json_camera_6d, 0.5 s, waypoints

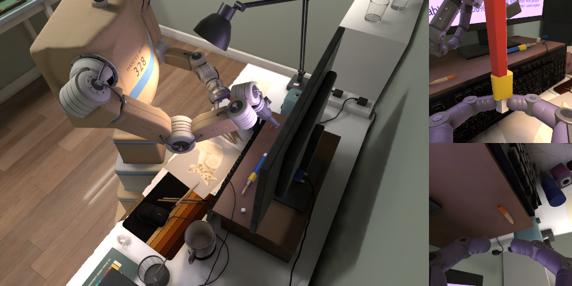R 211 -88 1092, 51 25 82, -47 -71 51, 22, tips 0 -19 130, 0 19 131. L 75 -95 1147, 47 82 -33, -88 41 -23, 9, tips 0 14 130, 0 -11 131. Base. Camera 1020, -3 -61 -79
{"right": {"position": [0.211, -0.088, 1.092], "rotation": [-0.717, 0.652, 0.246, -0.473, -0.715, 0.515], "gripper": 0.022, "thumb": [0.000, -0.019, 0.130], "index": [0.000, 0.019, 0.131]}, "left": {"position": [0.075, -0.095, 1.147], "rotation": [0.055, -0.401, -0.914, -0.881, 0.412, -0.234], "gripper": 0.009, "thumb": [0.000, 0.014, 0.130], "index": [0.000, -0.011, 0.131]}, "base": [0.000, 0.000, 0.000]}

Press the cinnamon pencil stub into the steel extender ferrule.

{"right": {"position": [0.225, -0.095, 1.109], "rotation": [-0.444, 0.890, -0.104, -0.860, -0.391, 0.329], "gripper": 0.022, "thumb": [0.000, -0.020, 0.130], "index": [0.000, 0.020, 0.130]}, "left": {"position": [0.075, -0.095, 1.147], "rotation": [0.054, -0.401, -0.915, -0.881, 0.412, -0.233], "gripper": 0.000, "thumb": [0.000, -0.007, 0.115], "index": [0.000, 0.022, 0.096]}, "base": [0.000, 0.000, 0.000]}
